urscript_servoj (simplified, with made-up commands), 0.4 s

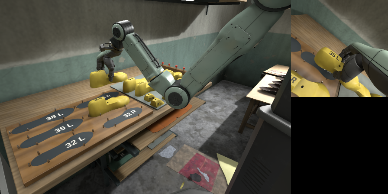R joints -44 25 112 -10 -100 11, 519 399 144, 1 0 -100, 88 47 0, 39, tips 20 27 149, 31 83 150, 8 86 150, -14 52 68. Torso joints 662. Base. Camera -256 448 444, 83 -28 -48, -31 -95 2
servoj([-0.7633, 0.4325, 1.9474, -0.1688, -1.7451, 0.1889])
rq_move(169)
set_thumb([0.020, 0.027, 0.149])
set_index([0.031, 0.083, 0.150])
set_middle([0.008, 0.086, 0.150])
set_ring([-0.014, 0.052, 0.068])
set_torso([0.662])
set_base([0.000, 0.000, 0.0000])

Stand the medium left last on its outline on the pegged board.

servoj([-1.0064, 0.4708, 1.8871, -0.3057, -1.7647, 0.3629])
rq_move(202)
set_thumb([0.024, 0.065, 0.136])
set_index([0.029, 0.065, 0.144])
set_middle([0.007, 0.067, 0.143])
set_base([0.000, 0.000, 0.0003])
